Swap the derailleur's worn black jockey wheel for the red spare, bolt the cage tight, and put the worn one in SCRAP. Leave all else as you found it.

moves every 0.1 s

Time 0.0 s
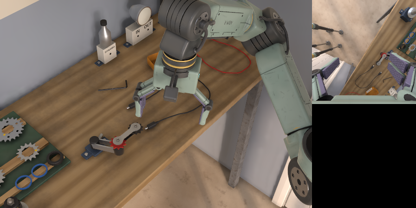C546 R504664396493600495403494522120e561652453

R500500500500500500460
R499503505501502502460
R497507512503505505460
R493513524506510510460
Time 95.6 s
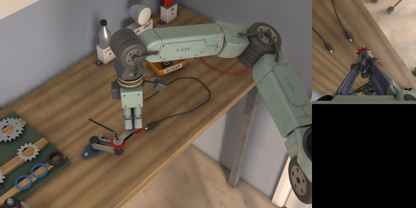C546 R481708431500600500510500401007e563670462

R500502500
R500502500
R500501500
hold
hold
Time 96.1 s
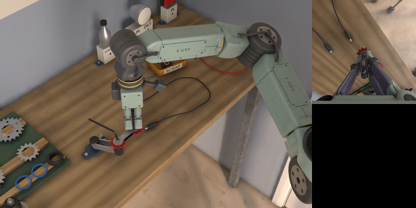C546 R481708431500600500510500401007e563670462

R500501502500524500500
R500501503500548500500
R501501503500556500500
R501501503500557500500e509481495
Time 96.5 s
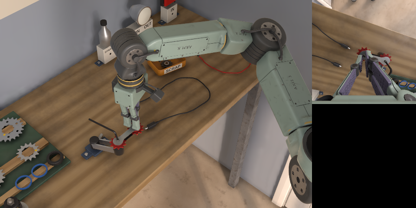C546 R482708432500600499446500416007e565666461

R502501503501557500500
R503501503501557500500e505493498
R503501502500557500500
R503501501500556500500e502501501
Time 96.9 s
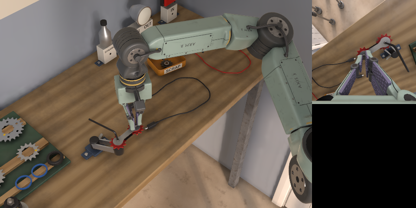C546 R483708433500600500401500486007e568661460

R503501501501557499500e502501501
R503501500500558499500e501503502
R503501499500556500500e503499500
R503501499500557500500e501502501
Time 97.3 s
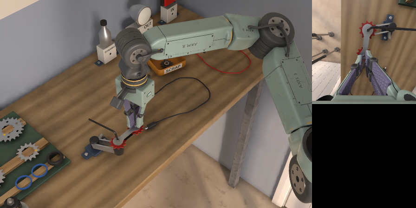C546 R484708433500600500418500558007e569661460

R503501498500557499500
R502501498500556499500e500501501
R502501497500558499500e500500500
R501501497500556499500e499502500
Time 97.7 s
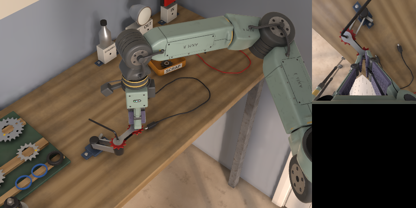C546 R484708432500600500490500600007e569661460

R500501497500558499500e498501500
R500501497500557500500e497504501
R499501497500556500500e498499499
R498501497500556499500e497502500
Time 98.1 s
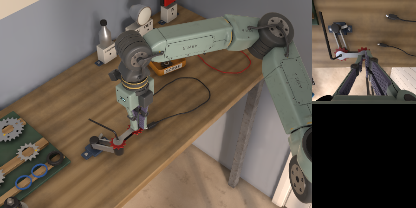C546 R484709431500600500569500572007e568661460

R498501498499557499500e497499499
R498501498499556500500e497502500
R497501499500557500500e498499499
R497501499500557500500e496502500
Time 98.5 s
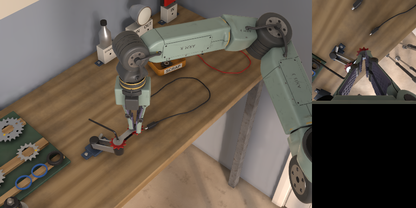C546 R482709430500600500599500483007e567661459

R497502500500557500500
R497502501500552500500e501490495
R498502500500534500500
R499501500500512500500
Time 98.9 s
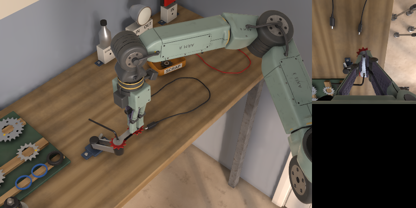C546 R482709431500600500571500430007e567658458

hold
hold
R501502498499475500510
R502502498499451500507
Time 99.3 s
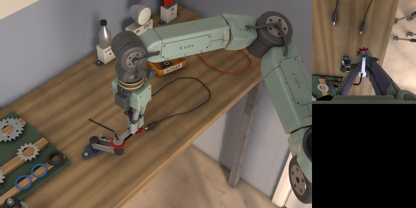C546 R482709430500600500586500448011e567659458

R503501498500442500500
R503499499500443500500
R503500500500443500500
R502501501500443500500e496521507
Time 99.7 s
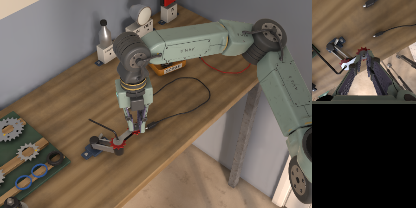C546 R483709430500600500595500531014e566667461

R502500501500443500500e499511504
R502500502500443500500e502502501
R503500503500442500500e504500501
R502500503500442500500e502498500
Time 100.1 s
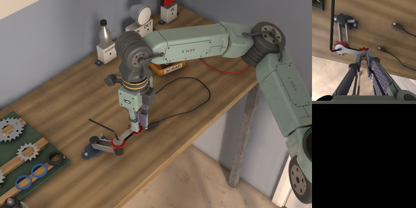C546 R484709431500600500538500593014e566670463

R500500503500443500500
R500500503500442500500e501499500
R499501503500442500500
R499500503500444500500e500497499
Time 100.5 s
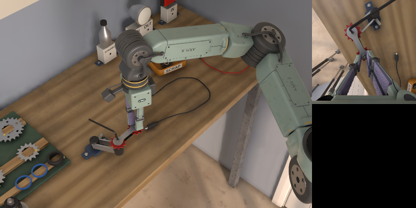C546 R484709432500600500454500589014e566671463

R498500503500443500500
R498499502500442500500e499498499
R497501501500443500500e499497499
R497500501500444500500e498499499
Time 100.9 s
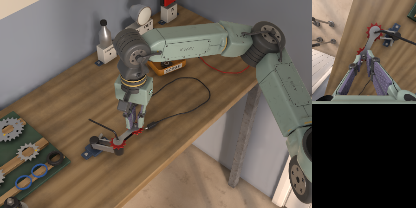C546 R483709433500600500403500522014e566670463

R497500500500443500500e498499499
R497500500500443500500
R497500499500443500500e497499499
R497501498500442500500e498499499
